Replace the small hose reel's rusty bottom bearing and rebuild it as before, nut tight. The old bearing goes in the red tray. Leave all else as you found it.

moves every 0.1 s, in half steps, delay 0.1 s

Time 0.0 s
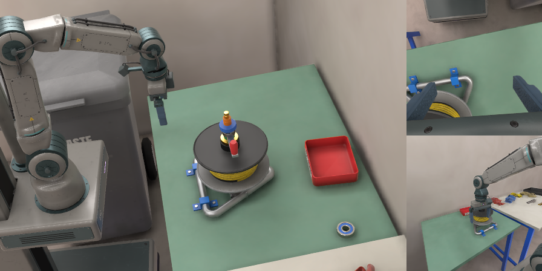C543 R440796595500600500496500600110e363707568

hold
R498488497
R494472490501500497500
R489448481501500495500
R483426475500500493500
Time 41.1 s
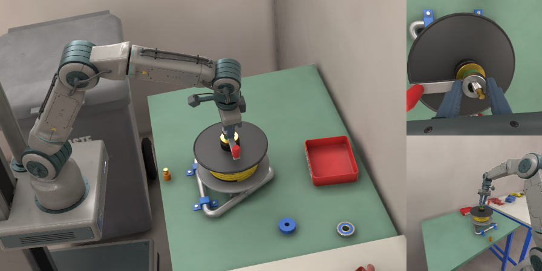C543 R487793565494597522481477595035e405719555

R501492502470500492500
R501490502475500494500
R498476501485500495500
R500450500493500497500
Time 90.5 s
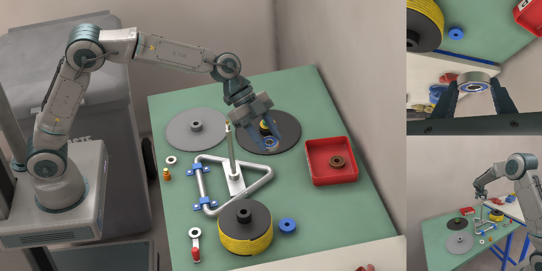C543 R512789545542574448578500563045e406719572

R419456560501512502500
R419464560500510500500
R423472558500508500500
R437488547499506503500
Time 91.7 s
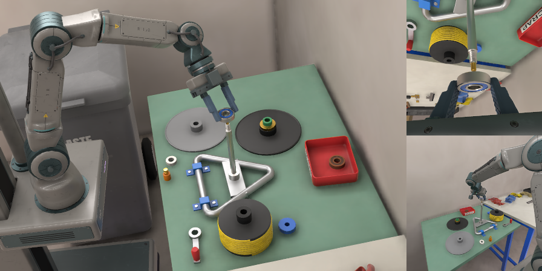C543 R487780564536574444583501555045e385710575

R500524500
R501534502
R501538502
R498542501
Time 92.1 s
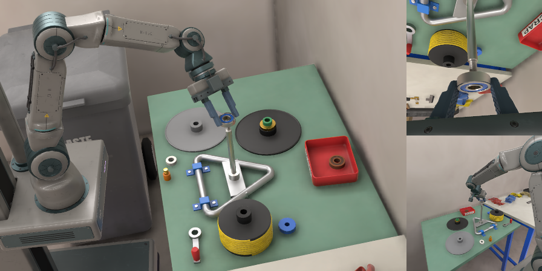C543 R487785564536574444583501555045e387711576

R500542500
R500544500
R500552500
R498574501
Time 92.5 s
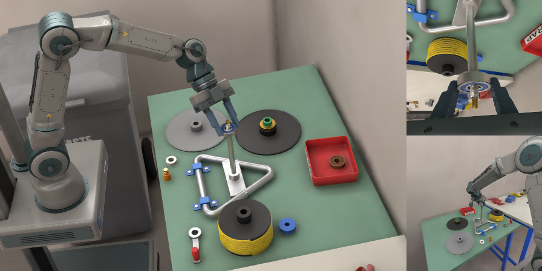C543 R488794563537574443583501555045e390712577

R498590501
R498598501e547522512
R498598501
R498594501
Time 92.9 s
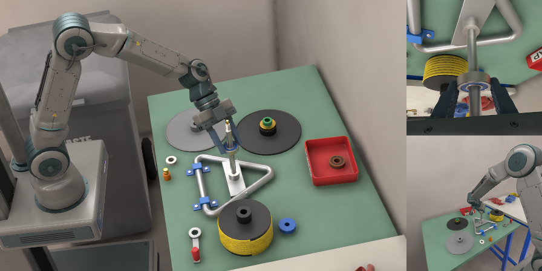C543 R488813563537574443583501555045e397716580

R498584501502500499500
R498564501
R498546501
R498536501
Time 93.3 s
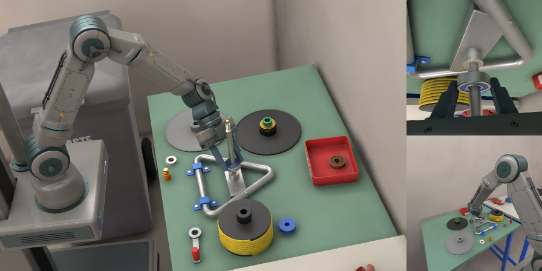C543 R488827563537574444583500555045e406721584

R498536501
R498546501
R498544501
R498532501
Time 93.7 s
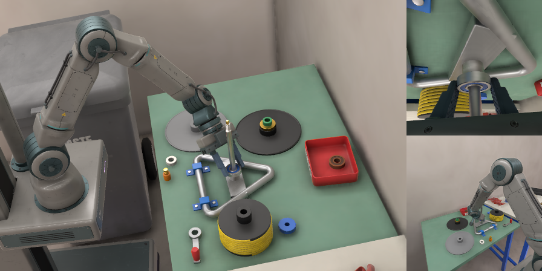C543 R488833563538573443583500555045e410724587

hold
hold
R498522501
R498514501
R498506501
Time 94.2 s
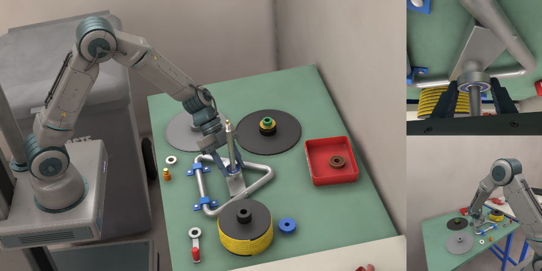C543 R488833563538573443583500555045e410724587

R498500501
R498498501
hold
hold
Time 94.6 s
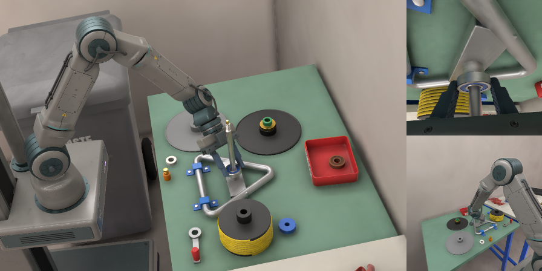C543 R488833563537574444583500555045e409724586

R498498501500500500518
hold
hold
hold
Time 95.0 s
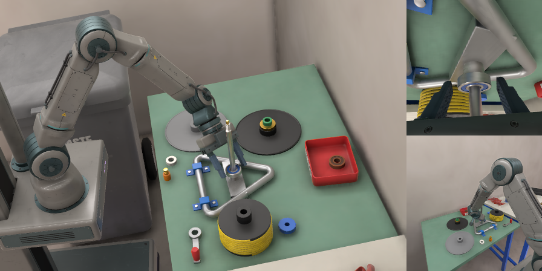C543 R487833564537574444583500555063e409724586

R498488504
R493468511
R476454522500502500487
R452450536500504500500
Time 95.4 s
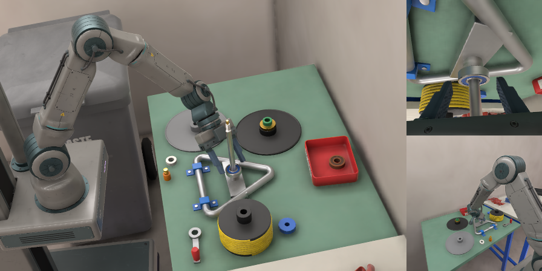C543 R486829565537574444583500555063e407722586

R429456549500504500500
R413470554500506500500
R406488554499508503500
R403500556499508503500
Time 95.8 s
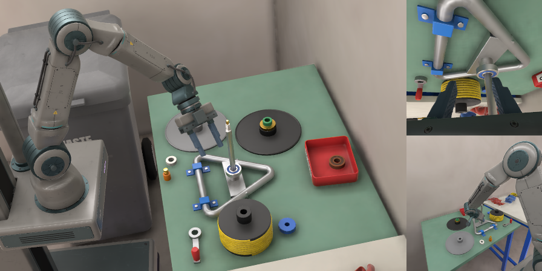C543 R470821576535574443585500552050e395716585

R403512556500508500500
R403522553500508500500
R409536550
R414548547500506500500
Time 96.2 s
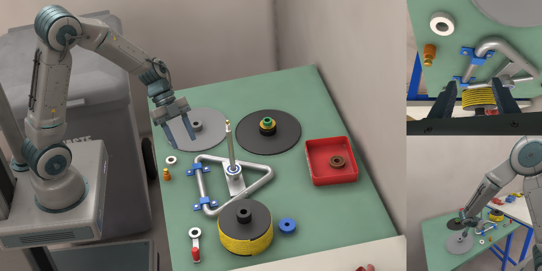C543 R453823586532574441588500548050e387713588

R431552537500506500500
R454546525
R475532513501502502500
R490514506
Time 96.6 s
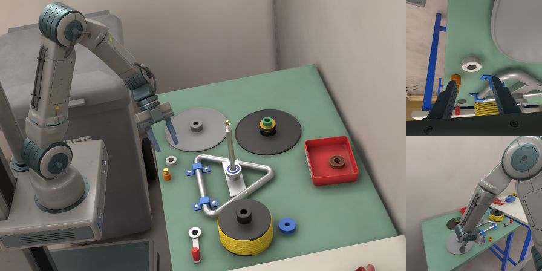C543 R438834594531574440589500545050e388716595

hold
hold
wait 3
R502502499
hold
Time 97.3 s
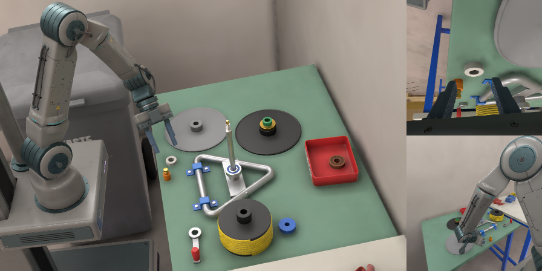C543 R437835595530574440589500545050e389716597

hold
hold
R506506490
R511514479
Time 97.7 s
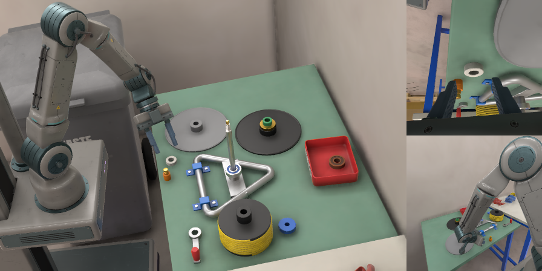C543 R437835595530574440589500545050e389716597

R512524474
R511530475
R509530483
R504524491e523514507
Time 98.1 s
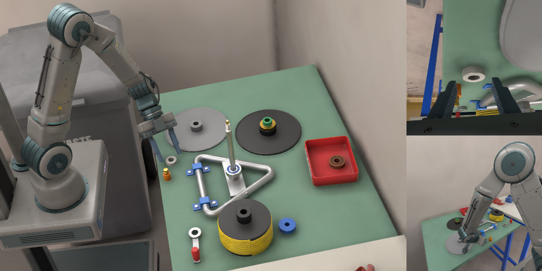C543 R440840589530574440589500545050e392718598

R501516497
hold
R500500500
R500498500500500500460
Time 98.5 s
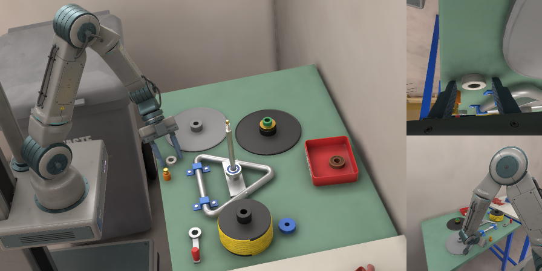C543 R440843589530574440589500545050e395720599

R499500498500500500460
R500500500500500500460
hold
R502496499
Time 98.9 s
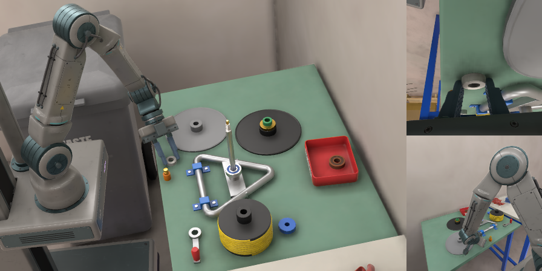C543 R440843589530574440589500545030e395720599

R502480499
R503456498
R512430493500498500500
R522412487
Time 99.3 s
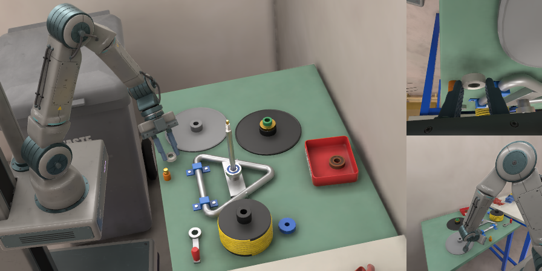C543 R441836588530574440589500545030e392718596

R535406481500496500500
R545406478500496500500
R552410474500496500500
R555412472497496499500
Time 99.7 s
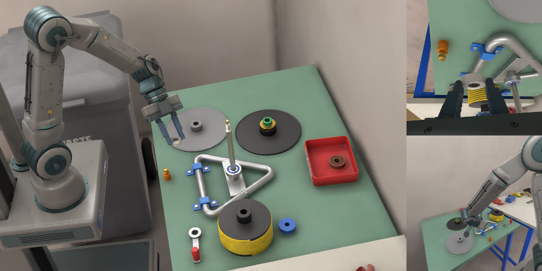C543 R448817584531574441588500547030e382711584

R559416470497494499500
R560418469500494500500
R564420467500494500500
R566424466
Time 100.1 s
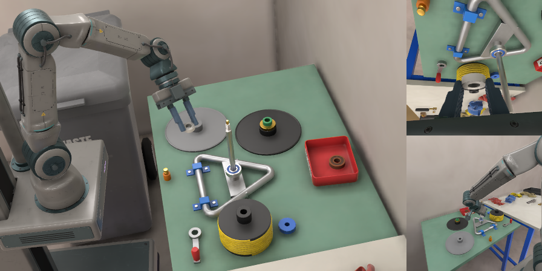C543 R461799578533574442586501551030e376708577

R569428463499496498500
R572432461499494498500
R576442459
R575456462500498500500
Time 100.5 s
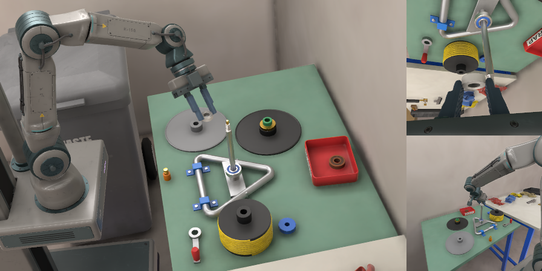C543 R474785571535574443585501553030e378708575

R560478469500498500500
R542496477
R522504487
hold
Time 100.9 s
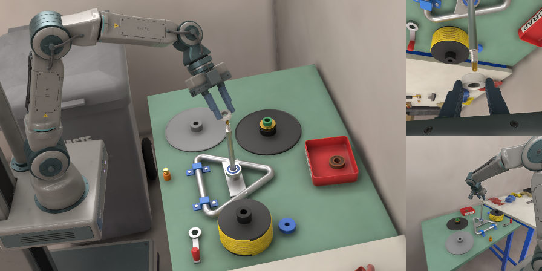C543 R487780563536574443584501554030e385710576

hold
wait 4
R498500501
hold
hold
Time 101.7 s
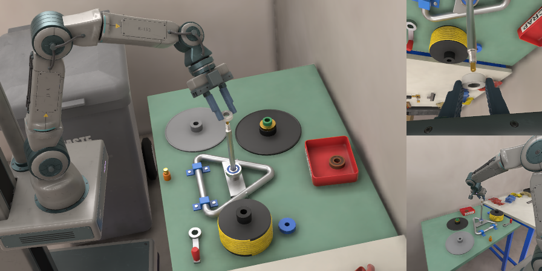C543 R487780563536574443584501554030e385710576

hold
R500512500
R500526500
R500536500
R500540500
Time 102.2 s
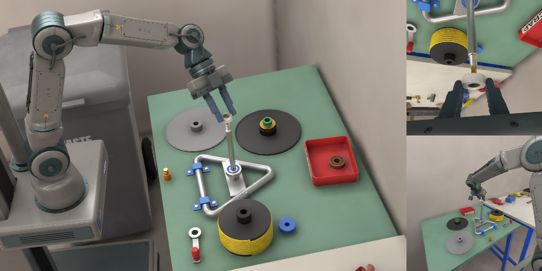C543 R487782563536574443584501554030e386711576

R500544500
R501544502
R500550500
R500558500
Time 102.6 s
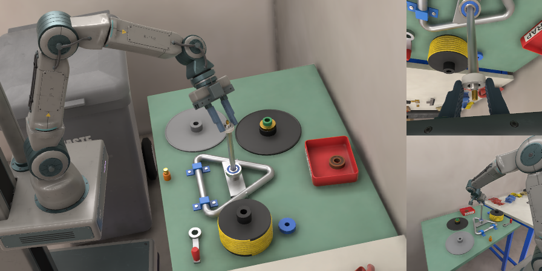C543 R487792564536574443584501554030e389712578

R500578500
R498592501
R498600501
R500596500
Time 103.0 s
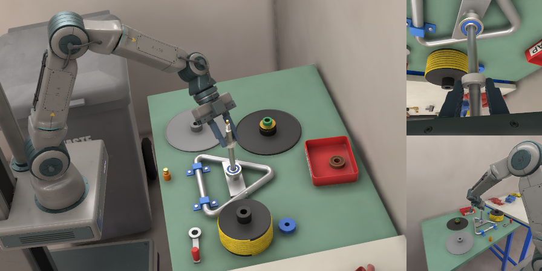C543 R487807563536574443584501554030e396715581

R500584500
R498570501
R498548501
R498530501
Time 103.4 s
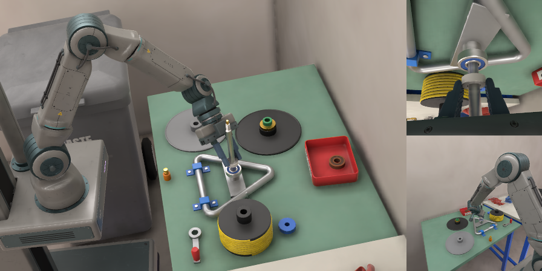C543 R488826563536574443584501554030e405721586

R498514501
hold
hold
R500500500500500500500
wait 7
R500500500500500500520
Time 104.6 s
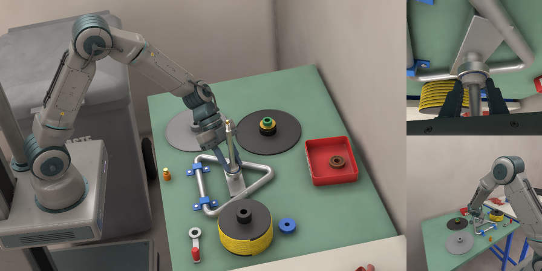C543 R488829563536574443584501555030e407722588

hold
hold
hold
R499494503
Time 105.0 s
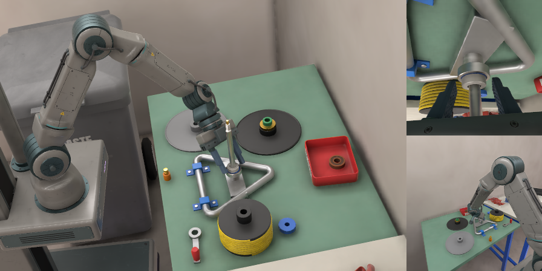C543 R487830564536574443584501555050e407722588

R493478509
R486460523500498500506
R474446546
R464446568500496500500
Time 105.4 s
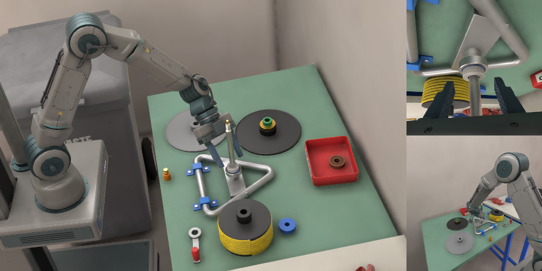C543 R485824567537574444583501555056e404720587

R453460586500494500500
R450478595500496500500
R450494600500496500500
R452504599500494500500
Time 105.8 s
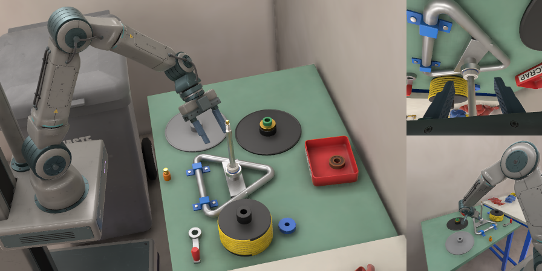C543 R477817583539574445582500558056e394716589

R452514599501494502500
R452520599501494502500
R453526598500494500500
R452532596500494500500
